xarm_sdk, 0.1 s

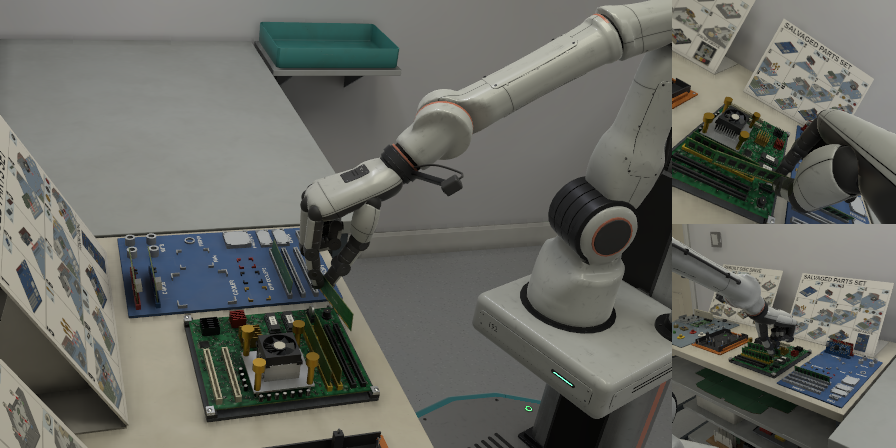R 520 -132 88, 16 4 -99, 90 -41 13, 0, tips 20 60 175, 24 77 178, 9 64 89, -14 61 79, -31 59 72. Base. Camera 1209 690 791, -56 -66 -49, -80 60 11
arm.set_servo_cartesian([520.3, -132.4, 88.2, 172.4, -5.9, 66.3])
arm.set_gripper_position(0)
arm.move_thumb(19.7, 59.9, 175.5)
arm.move_index(23.6, 77.0, 177.9)
arm.move_middle(9.3, 64.1, 89.0)
arm.move_ring(-14.1, 61.4, 79.5)
arm.move_little(-31.3, 59.4, 72.2)
base.move(0.0, 0.0, 0.0)

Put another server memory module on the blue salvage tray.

arm.set_servo_cartesian([508.7, -165.3, 86.9, 171.5, -6.6, 66.4])
arm.set_gripper_position(2)
arm.move_thumb(22.2, 76.6, 169.5)
arm.move_index(26.3, 60.2, 171.2)
arm.move_middle(9.2, 64.0, 88.8)
arm.move_ring(-14.3, 61.7, 79.0)
arm.move_little(-30.7, 59.4, 72.2)
base.move(0.1, 0.0, 0.0)
